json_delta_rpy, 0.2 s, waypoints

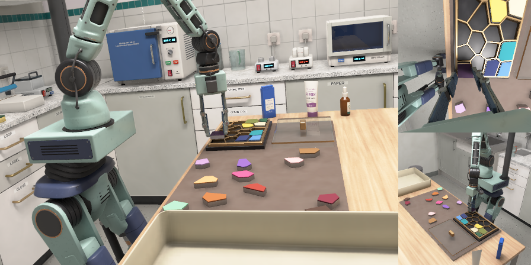R 358 212 79, 1 0 -100, 95 30 1, 44. Base. Camera 683 -1064 447, -28 92 -27, 96 25 -12

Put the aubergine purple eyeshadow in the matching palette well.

{"arm": {"position": {"x": -0.9, "y": -1.1, "z": -20.4}, "rotation": {"roll": 0.0, "pitch": 0.0, "yaw": 0.4}, "grip": 0.30}, "base": {"forward": 0.2, "left": -0.1, "turn_left": 0.0}}
